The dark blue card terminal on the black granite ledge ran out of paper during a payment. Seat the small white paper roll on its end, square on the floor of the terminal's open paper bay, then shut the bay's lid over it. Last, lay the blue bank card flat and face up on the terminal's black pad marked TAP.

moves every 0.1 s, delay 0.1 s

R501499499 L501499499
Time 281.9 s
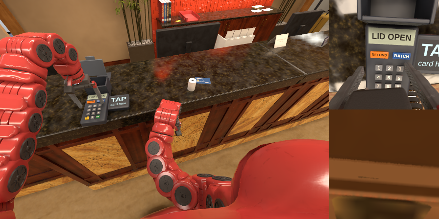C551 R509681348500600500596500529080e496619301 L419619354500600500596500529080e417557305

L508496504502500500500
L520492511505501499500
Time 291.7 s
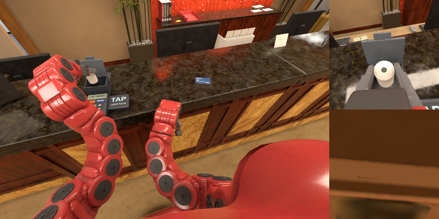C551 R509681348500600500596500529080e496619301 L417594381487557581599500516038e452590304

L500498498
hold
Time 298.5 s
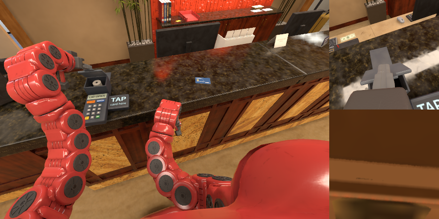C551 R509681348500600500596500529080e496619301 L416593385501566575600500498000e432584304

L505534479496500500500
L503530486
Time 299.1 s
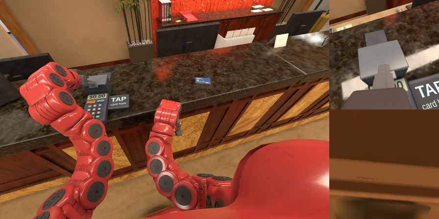C550 R509681348500600500596500529080e496619302 L418607378502568573600500498000e443594303

hold
hold
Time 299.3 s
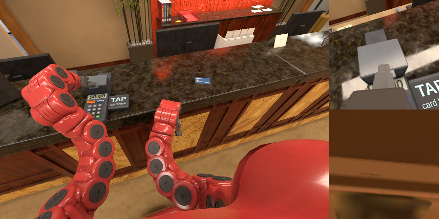C550 R509681349500600500596500529080e496619302 L418608378501568574600500498000e443595303

R500499501 L500506501497500500540
R507495502503502498500 L497496500497500500540
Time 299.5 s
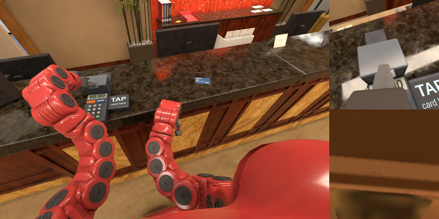C550 R509681349500600500596500529080e496619303 L418608378501567574600500498000e443595304

R516489503507505497500e496502491 L491485499497501500540
R527481506513509495500e494502486 L474482498496503499540
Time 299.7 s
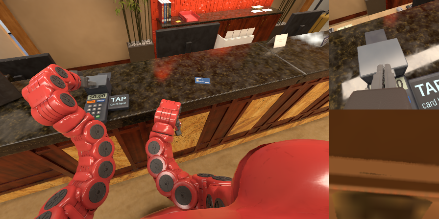C550 R510681349501600501596499528080e496619302 L417607378501569573600500498016e441593304

R535474507516511493500 L456483494495505499540
R542467508519514492500e494495486 L441490487493506499540
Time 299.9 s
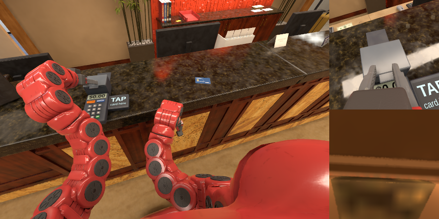C551 R513679349502600505597496525080e495619299 L416605377502570571600500497038e438591302

R547462509519515491500e496492490 L434497483492507499528e398475471
R551456511518517491500e499489497 L432503478492506499500e400471464
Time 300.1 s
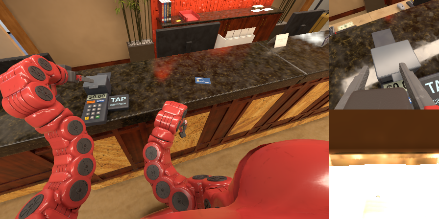C551 R519674350507599515598491518080e495619297 L407603377504572569600500494067e425587301

R555452512517518492500e502484505 L432508473491505499500e408465458
R557448511515518494500e504479512 L434508467491504500500e421459457
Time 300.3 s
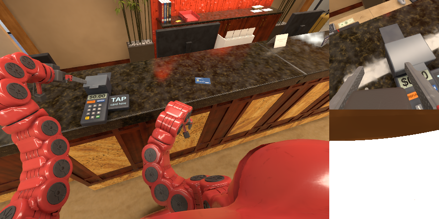C550 R527668353513596524599485508080e494617296 L397603375506576565600500491080e410583297

R558446509514517495500e506472516 L435508462490503500500e434458462
R557443509513517496500e508468520 L438507460491502501500e449466470
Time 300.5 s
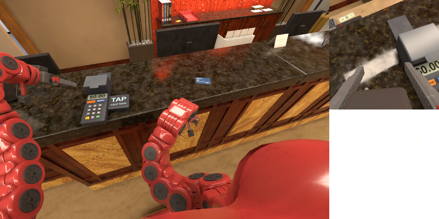C550 R537659355519593532598481495080e496612299 L385605369508580560599500487080e392574287

R555442510513516497500e511467523 L442505461491501501500
R552441512515516498500 L453503468493500502500
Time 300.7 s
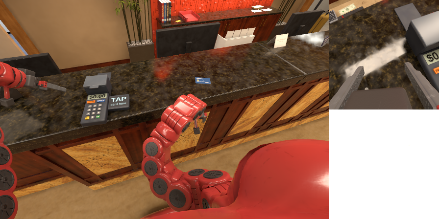C550 R546650357524590536597480485080e497606302 L375607363508583555599499486080e385570283

R548441517517515499470 L466502476494500502500
R540442525516509499500 L481500485
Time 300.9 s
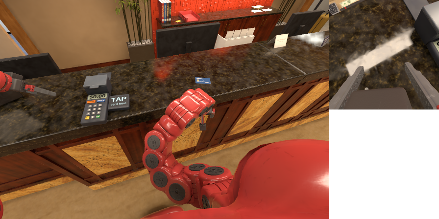C550 R552643358527588540596481478080e498604304 L368608359508585552599499486080e383568282

R533445534514500500500
R521455547510490500500
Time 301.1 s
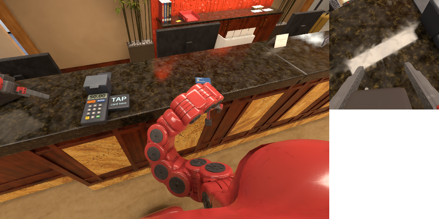C550 R559631363530583547594483469070e503597310 L364608356507586550599500486080e380566280

R511468556507482500500e540487530 Le500498503
R500481564504477500500e545498531
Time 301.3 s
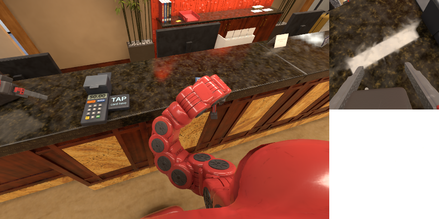C550 R562625370528580553595485473050e509594315 L363608356507586550599500486080e380566280

R493491567501475500500e551505532
R487498566498474501500e557505531
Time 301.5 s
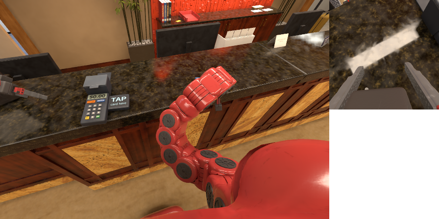C550 R562622380522579557598485484050e516594320 L363608356507586550599500486080e380566280

R484502561496473502500
R483502554494474504500
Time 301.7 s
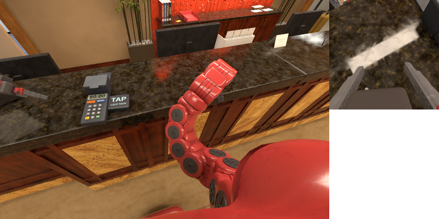C550 R561621388516580558599484494050e520595323 L363608356507586550599500486080e380567280

R483501547492474504500
R484500539491475505500
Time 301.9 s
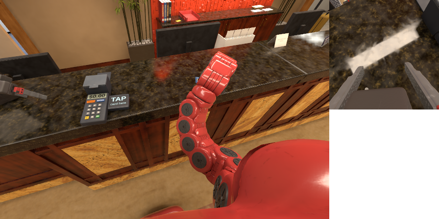C551 R558621400506582556598485511050e536592329 L363607355507586550599500486080e380566280

R485503531489475505500
R487504524489476506500 L501499499
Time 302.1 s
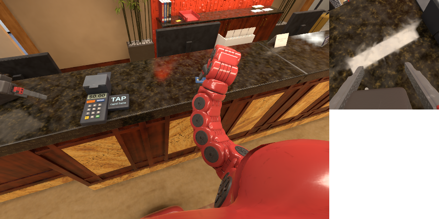C551 R555620407498585552596487525050e549589334 L363607355507586550599500486080e380566280

R489503518488479507500e570455527
R492500513491484508500e553456521
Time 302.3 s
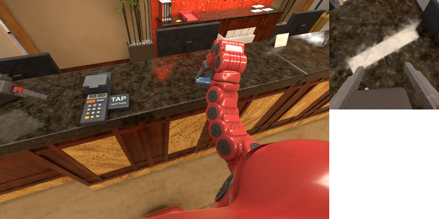C551 R553621411490589546592490538050e560583338 L363607355507586550599500486080e380566280

R495496507494489507500e535461513
R497496503 L500499498
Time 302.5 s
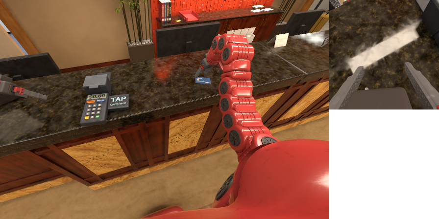C551 R551622413484591539588496547050e567576341 L363608356507586550599500486080e380567280

hold
R499497500500499502500
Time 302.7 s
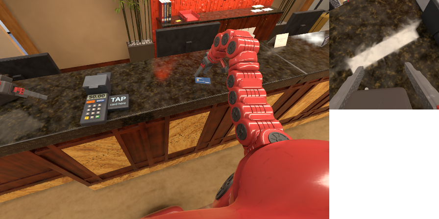C551 R551621414480591537587499549050e569573341 L363607355507586550599500486080e380566280

hold
hold
